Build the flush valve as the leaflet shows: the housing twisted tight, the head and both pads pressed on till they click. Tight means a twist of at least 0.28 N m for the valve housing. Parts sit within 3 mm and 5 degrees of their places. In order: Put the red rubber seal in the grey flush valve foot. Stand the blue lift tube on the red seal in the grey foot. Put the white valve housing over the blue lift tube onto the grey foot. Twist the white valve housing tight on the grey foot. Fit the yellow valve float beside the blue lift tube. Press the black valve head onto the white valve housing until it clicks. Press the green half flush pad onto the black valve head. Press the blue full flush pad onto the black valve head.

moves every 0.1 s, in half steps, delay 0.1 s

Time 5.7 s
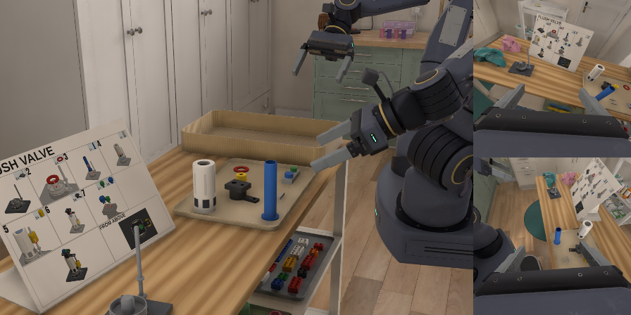C520 R551582622459566437414494550110e652527661 L538593508418552522521492597110e644527533

hold
R497498499
R491494499499502503500
R476488499496506506500
R458480497495512510500
R441472497492516514500
R426462499490520517500
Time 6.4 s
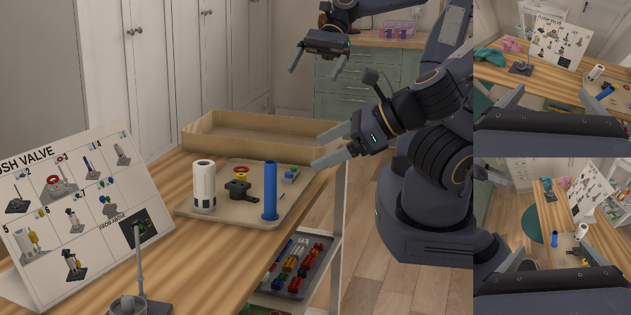C520 R546580622454563438416492554110e650527661 L538593508418552522521492597110e644527533

R412456505487526520500
R401450511485532523500
R391446519484538524500
R387444529482542524500
R385444541481546523500
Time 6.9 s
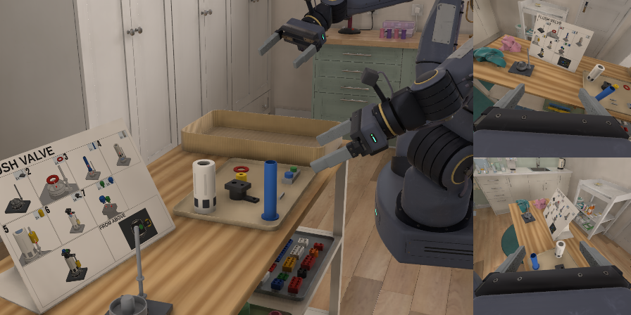C520 R520568624427544448437486576110e638524661 L537593508418552522521492597110e644527533

R385448556480552521500
R392458568477558518500
R399472583475562512500e436502508
R413488595476564505500e435506515
R424504607474568499500e434510517
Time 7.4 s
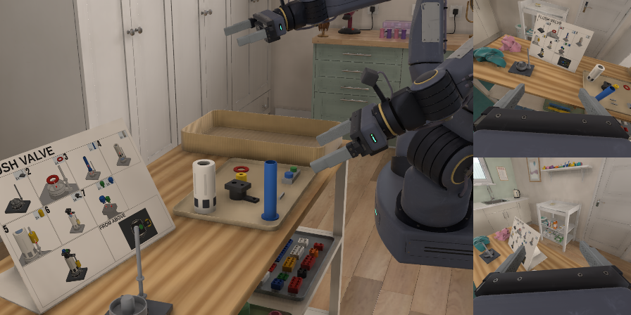C520 R495558638406527477475494597110e625523660 L537593508418552522521492597110e644528533

R442526604474568493500e432512514
R464546600473566487500e437516514
R482566595473564481500e438520518
R501582584475560473500e441522519
R517590571477556468500e443524518
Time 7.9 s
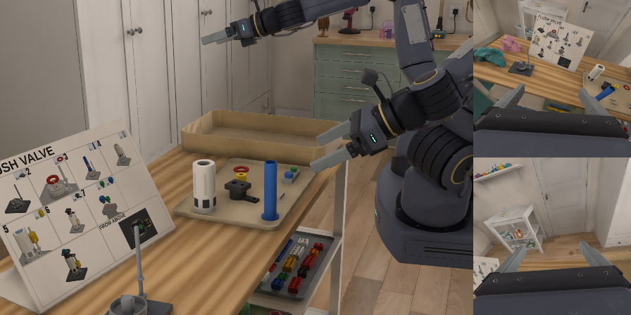C520 R482569666412538529538517591110e606528666 L537593508418552522521492597110e644527533

R531596557475552463500e447526519
R541596540476546462500e452528519
R548588524478540461500e457526517
R553582514478536461500e461526515
R551568504480530465500e467524515
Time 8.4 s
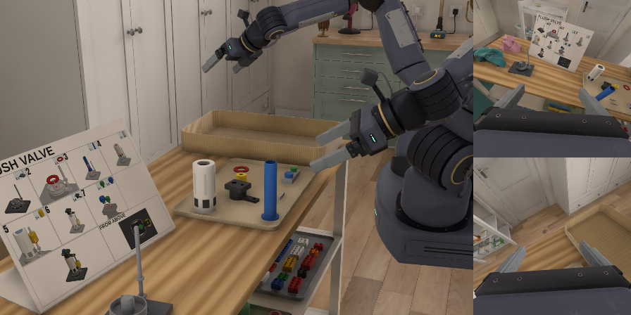C520 R491593677447570548576514563110e594534670 L537593508418552522521492597110e644528533

R546556497484522470500e474522515
R543544494487516473500e477518513
R535532495489512478500e482516509
R526520494492510484500
R516510496
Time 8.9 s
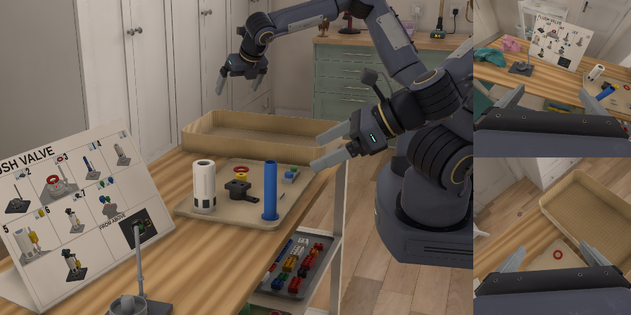C520 R500605677472585545587502549110e590538673 L537593508418552522521492597110e644527533

R507502497499502496500
hold
hold
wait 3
R502496499
hold
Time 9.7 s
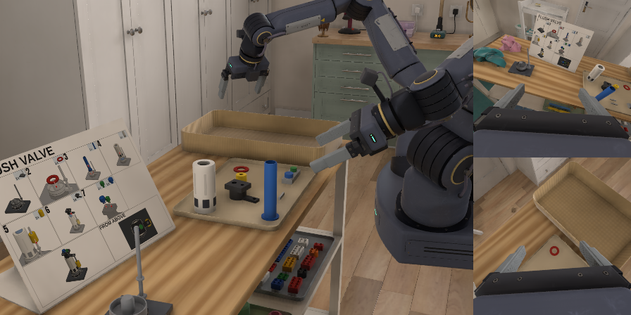C520 R502607676477587544588500547110e589539673 L537593508418552522521492597110e644528533

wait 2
R502498499500500500460
R502498499500500500460
R504498499500500500460
hold
R503498501500500500460
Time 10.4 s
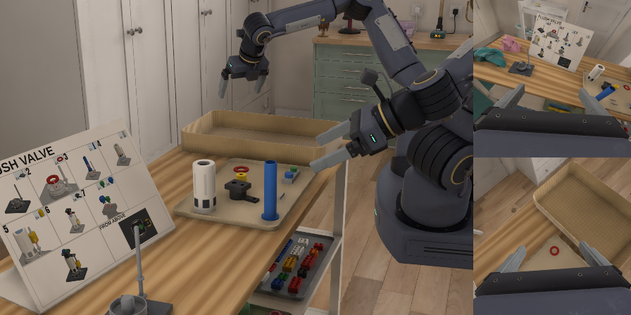C520 R502606676477587544588500547095e589539673 L537593508418552522521492597110e644528533

R503498501500500500472
hold
R502500499
R502500499501498502500
R502502499501494502500
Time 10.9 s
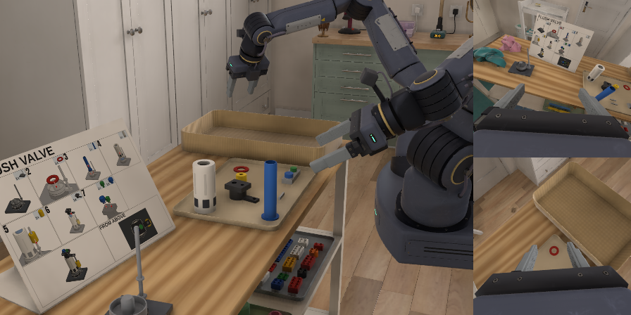C520 R502606676477587544588500547060e589539673 L537593508418552522521492597110e644528533

R502504499500486500500
R500510500500478500500
R499518498500472500500
R501530497500466500500
R501546497498462501500
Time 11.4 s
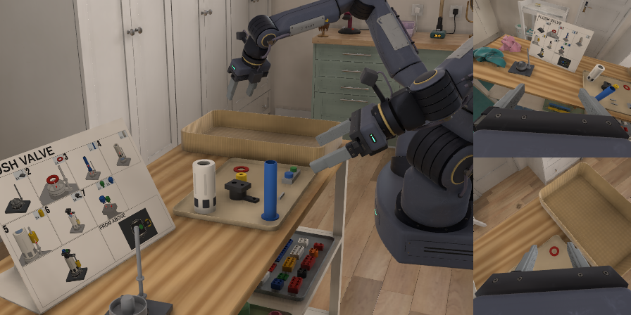C520 R502609676469586540579500561060e592538676 L537593508418552522521492597110e644528533

R502572499498462501500
R501592497500464500500
R501610497500470500500
R501612497500480500500
R502614499500488500500e460546524
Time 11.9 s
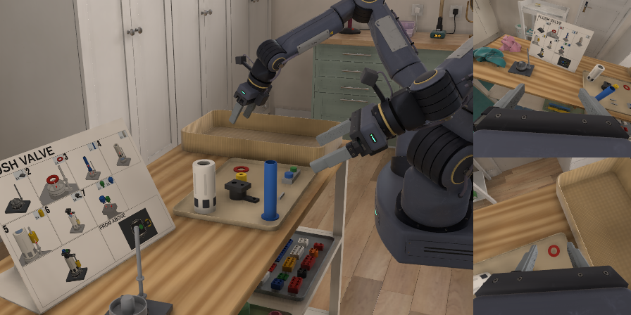C520 R502631676459587528557500582060e590544681 L537593508418552522521492597110e644528533

R502612499500492500500e455552522
R502602499
R501580497
R501558497
R502540499
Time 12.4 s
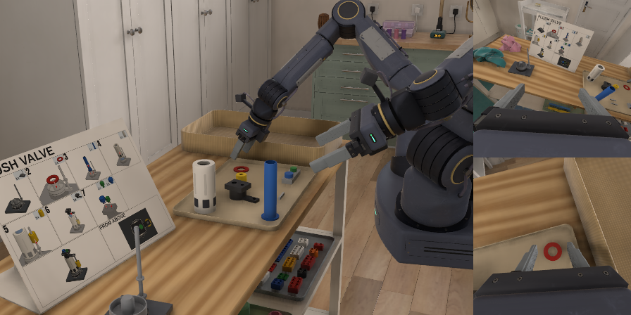C520 R502657675458587526553500585060e580556685 L537593508418552522521492597110e644528533

R502518499
hold
hold
hold
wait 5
R504506499501498502500
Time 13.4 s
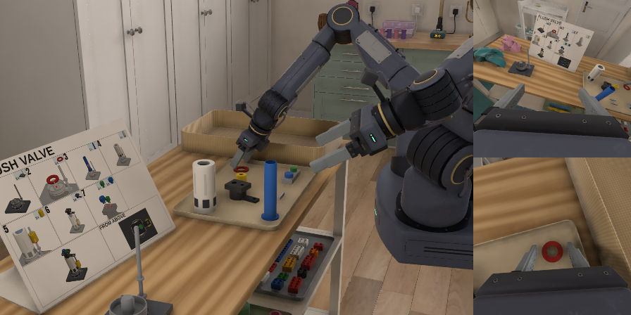C520 R502661675458587527553500585060e578557685 L537593508418552522521492597110e644528533

R506514498
R506518498
R503514497
hold
R502500499
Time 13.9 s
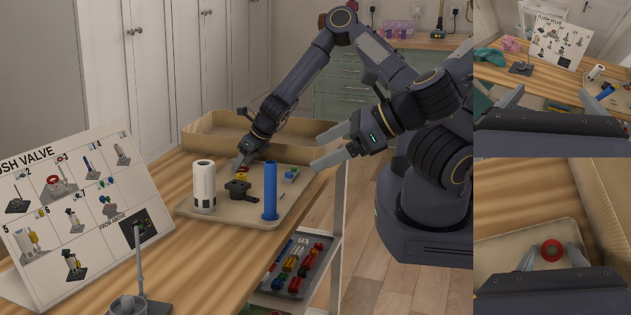C520 R502664675457586526553500585060e577559686 L537593508418552522521492597110e644528533

hold
hold
R500498500500500500476
hold
hold
hold
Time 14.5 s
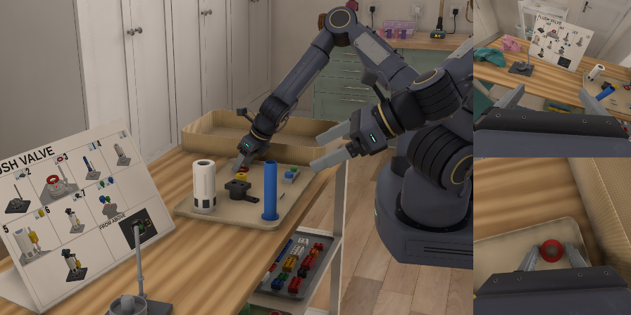C520 R502664675457586526552500585046e577559686 L537593508418552522521492597110e644528533

hold
hold
R502492499
R502478499
R502464499
R502454499
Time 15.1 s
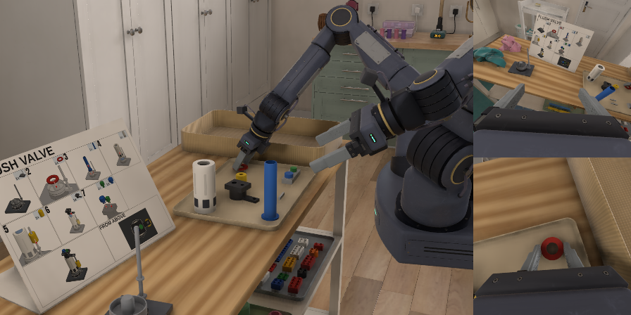C520 R502661675457586526552500585046e579557685 L537593508418552522521492597110e644528533

R502456499
R502462499
R502476499
R502488499
R502496499
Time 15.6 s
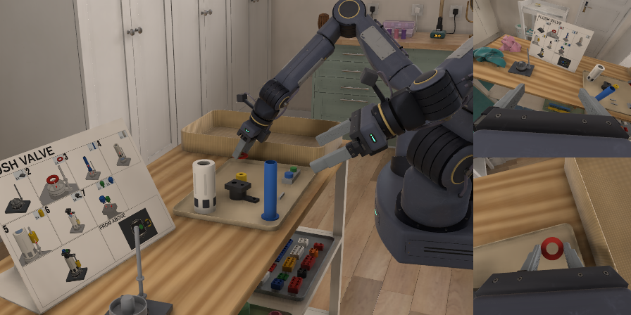C520 R502653675457586526552500585046e582552684 L537593508418552522521492597110e644528533

hold
hold
R502480499
R506460498
R515438490
R527426481
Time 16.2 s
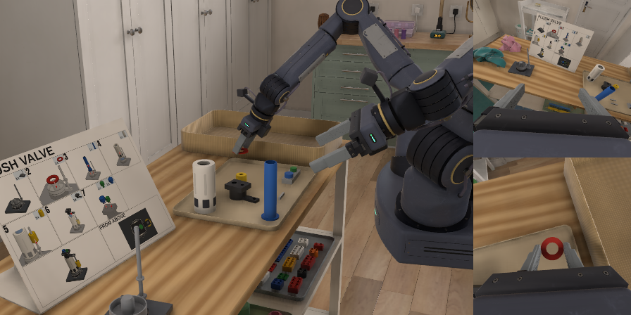C520 R503647675457586526553500585046e586548683 L537593508418552522521492597110e644528533

R541414469
R552414462e565448481
R554426462
R551438465
R538456472
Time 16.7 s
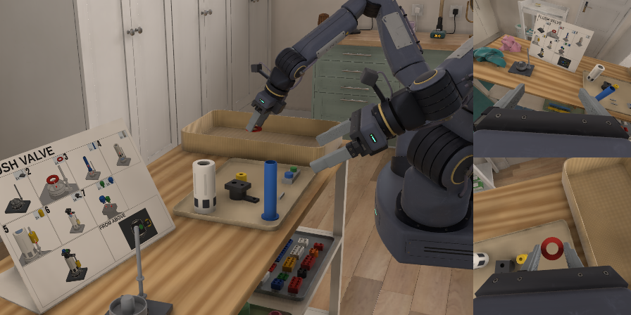C520 R514628667457586527552500585046e599538679 L537593508418552522521492597110e644528533

R527470481
R513486490
hold
R502500499
hold
hold
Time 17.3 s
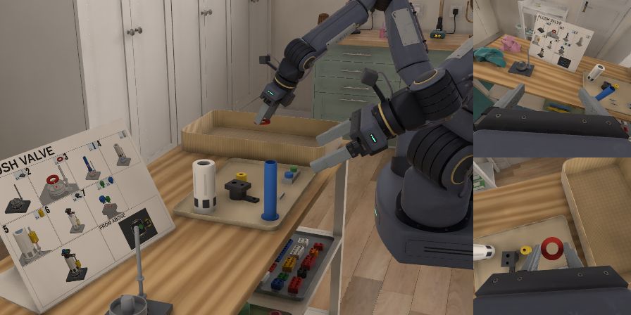C520 R518623663457586526552500585046e605533675 L537593508418552522521492597110e644528533

B500504499
B501512497
B502522495
B503532493
B503540491
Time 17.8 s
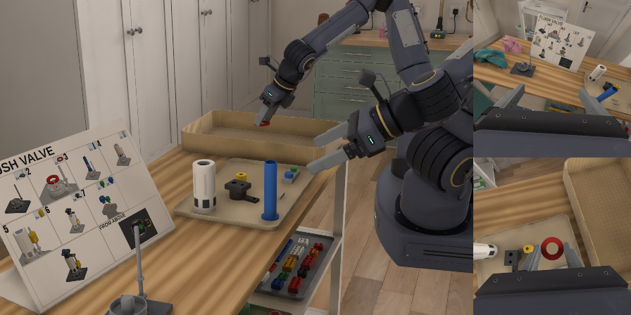C520 R517623657457586527554500584046e604533668 L534593502418552523522492597110e641528525

B504547489
B504554488
B505560487
B506565485
B507570484
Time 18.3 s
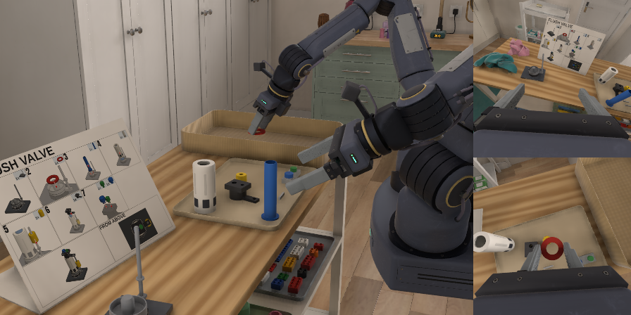C520 R513623638459586528557500582046e601533648 L524593482419552526526492596110e634528505

B506571484
B506574483
B506574483
B506572484
B506571484
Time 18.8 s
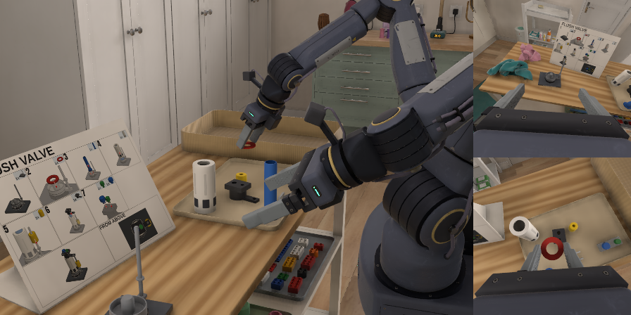C520 R505623606461586531562500578046e592533608 L505593449421552532532492594110e615528462

B506568484
B506563486
B505558487
B504551489
B503543490
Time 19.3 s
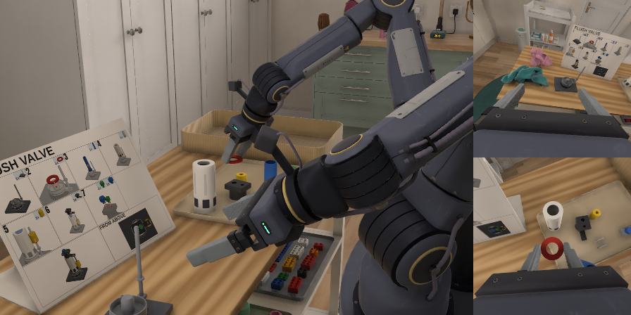C520 R496623582462586533566500575046e584533580 L490593425423552536537492593110e599528433

B503536491
B503526494
B502517496
hold
hold
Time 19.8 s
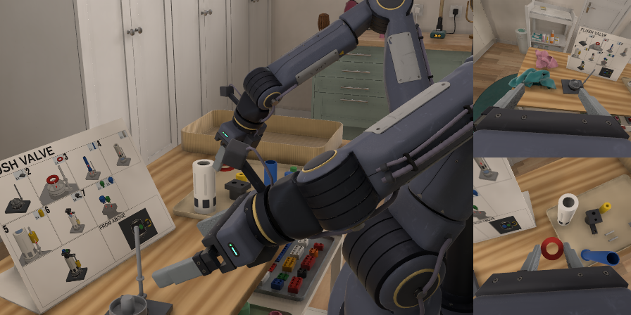C520 R494623573463586534567500574046e581533569 L484593417423552537539492592110e593528422

hold
hold
hold
R493496481500498500500
R484492465500494500500
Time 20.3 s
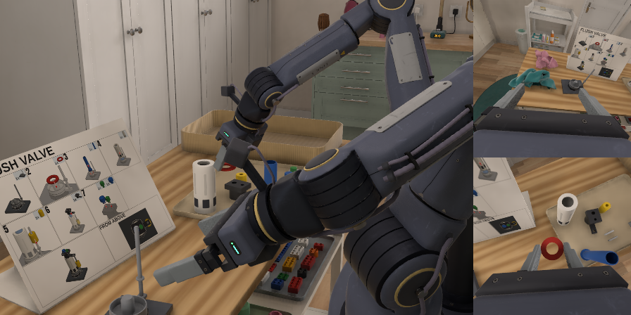C520 R493623572463586534567500574046e581533569 L484593417423552537539492592110e593528422

R474488444500492500500
R465484428500488500500
R458482409500486500500
R454478400500484500500
R453478396500484500500
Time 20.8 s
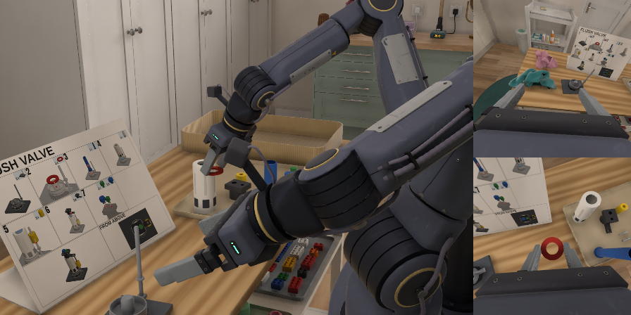C520 R485619554459586530559500581046e571534567 L484593417423552537539492592110e593528422

R449478393500482500500
R449478391500482500500
R451478392500482500500e430518476
R451478392500484500500e433520471
R453478396500484500500e434520464
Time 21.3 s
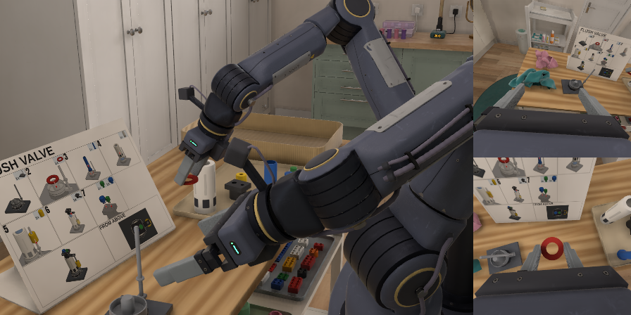C520 R474614529456587524547500588046e558537563 L484593417423552537539492592110e593527422

R451478392500482500500
R452480394498482501500
R450488391498482501500
R449494393500484500500
R449506393501484502500
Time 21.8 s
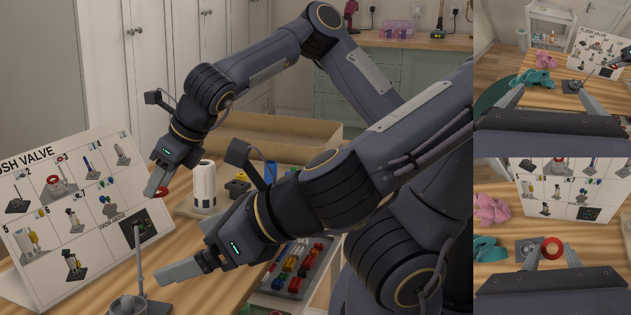C520 R460609500453587516532500595046e538544548 L484593417423552537539492592110e593528422

R453520396501484502500
R459544407501484502500
R467564427500488500500
R477574453498492501500
R487572477498496501500
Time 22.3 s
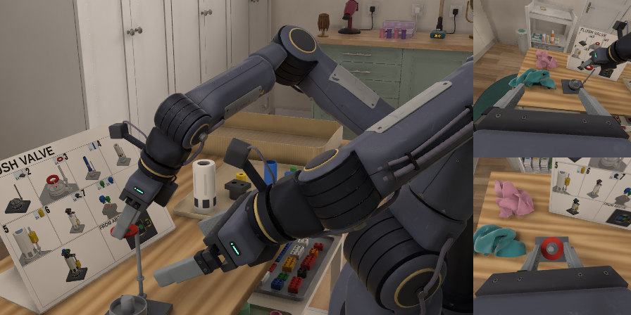C520 R450621479452587511521500598046e525554533 L484593417423552537539492592110e593528422

R495558493
R499542498
R501522502
hold
hold
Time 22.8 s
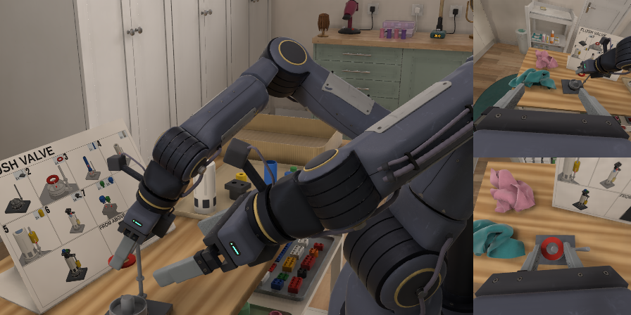C520 R450630478451587510521500598046e523557532 L484593417423552537539492592110e593528422

hold
hold
hold
R497500499
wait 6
R501516502
R503532503
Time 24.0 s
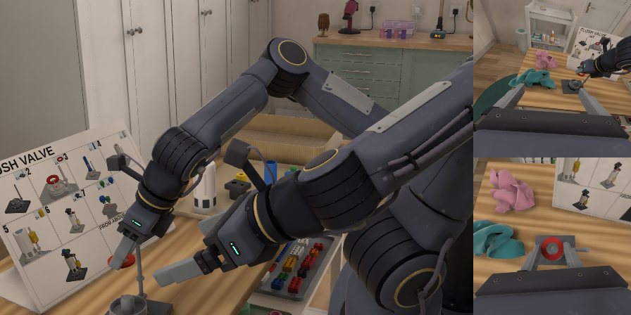C520 R450631478451587510521500598046e523557532 L484593417423552537539492592110e593528422

R504552505
R503562503501500502500
R501566504
R500560500e482532498
R500548500e485528500
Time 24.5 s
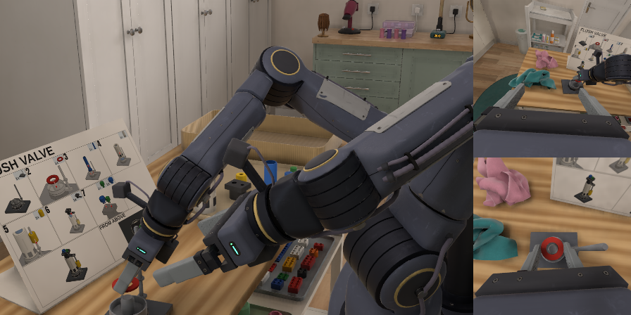C520 R450646479450586511521500598046e519563532 L484593417423552537539492592110e593528422

R500540500
R500530500
R500526500
R500516500
hold
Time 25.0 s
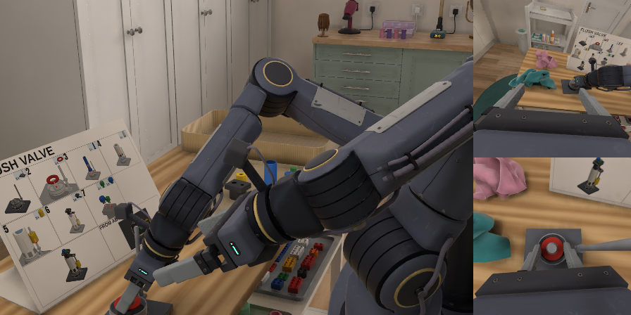C520 R451653479451586511521500598046e517567531 L483593417423552537539492592110e593528422

hold
hold
R499500498500500500514
R500500500500500500510
R500500500
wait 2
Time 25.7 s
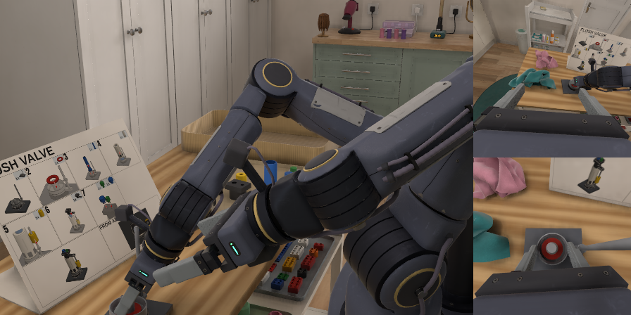C520 R451653479451586511521500598060e517567531 L483593417423552537539492592110e593528422

hold
hold
hold
R499482498500500500496
R499462498
R500436500
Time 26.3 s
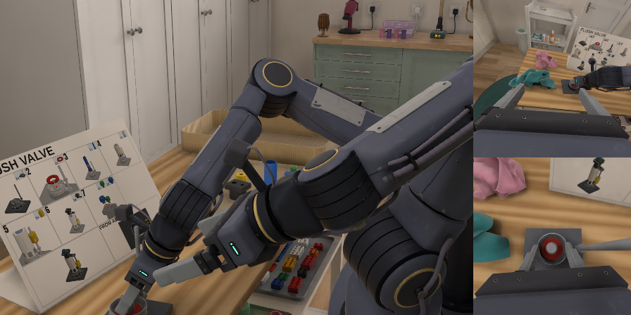C520 R451651479450586510521500598052e518565531 L483593417423552537539492592110e593528422

R500420500
R500402500
R500390500
R506390509500502500500
R513398521499504498500
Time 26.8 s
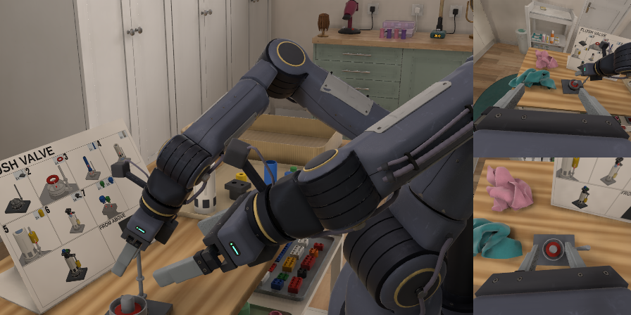C520 R451628479450586510521500598052e525554534 L483593417423552537539492592110e593528422

R532434554499510498500
R548474584499516498500
R558496604501520497500
R560502603501522497500
R561504601499522498500
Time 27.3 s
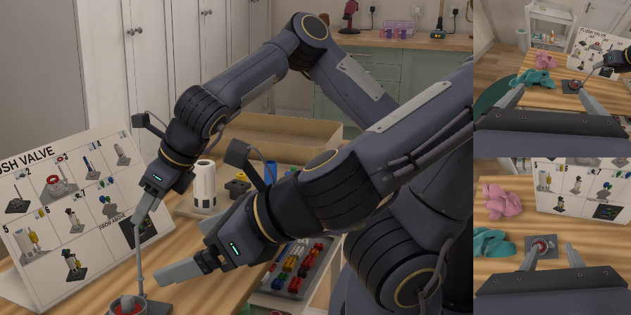C520 R461616497453587516532500595052e538544548 L483593417423552537539492592110e593528422

R563504604499522498500e565474562
R560504603499520496500
R562504602499520496500
R562502602500520496500
R561502601501522497500
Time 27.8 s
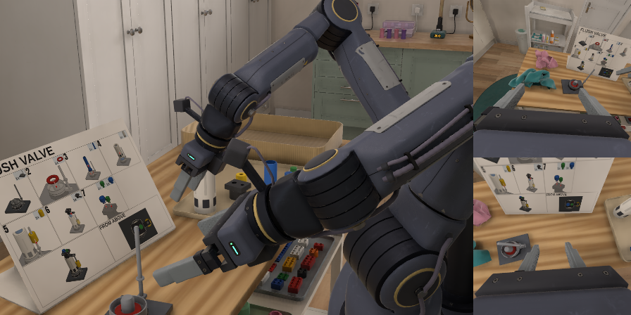C520 R476617521457588522547501588052e553538559 L483593417423552537539492592110e593527422

R560502599499522498500
R561502601499520498500
R561502601499520496500
R561502601499520496500
R560502599499520498500
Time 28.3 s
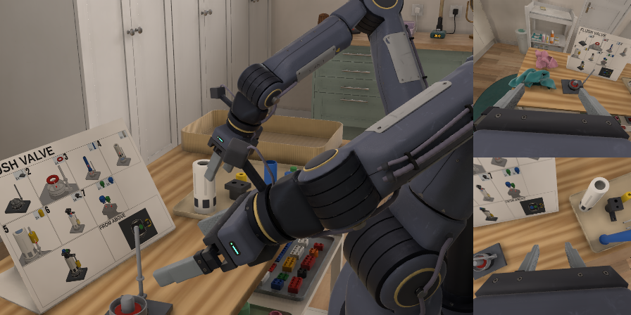C520 R493617549464589529564501577052e579531564 L484593417423552537539492592110e593528422

R562500602499520498500
R561500601499520498500
R560502599499520498500
R561502601499522498500
R559502595499520498500
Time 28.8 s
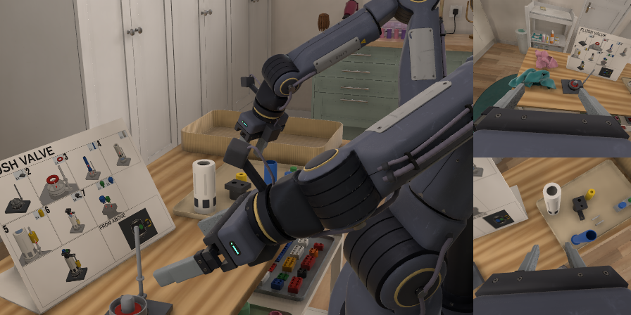C520 R508618573470589533575501566052e593527560 L484593417423552537539492592110e593528422

R549510582499516498500
R538520563501512497500
R522530539502508499500
R508530514500504500500
R501520502
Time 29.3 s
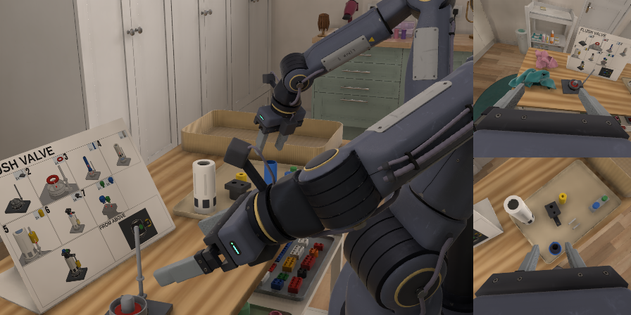C520 R520623592476590537583500555052e597526559 L484593417423552537539492592110e593528422

hold
hold
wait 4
R499498496
hold
hold
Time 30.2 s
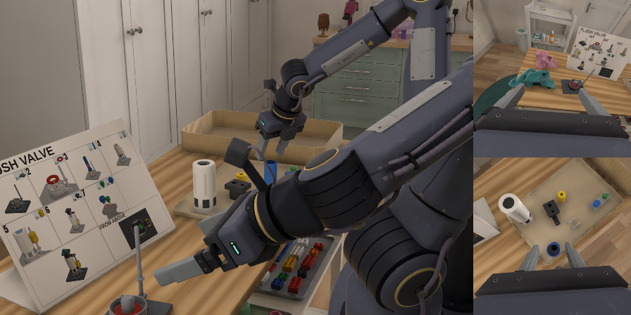C520 R520624592476590536584500555052e597527559 L484593417423552537539492592110e593528422

hold
R499512498
R499524498
R501536497
R503540497e486514525
R501536497
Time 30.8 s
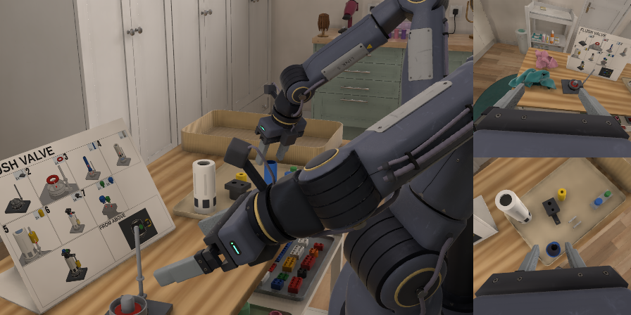C520 R520629592476590536584500555052e595528561 L484593417423552537539492592110e593528422

R499526498
R497512499
hold
hold
hold
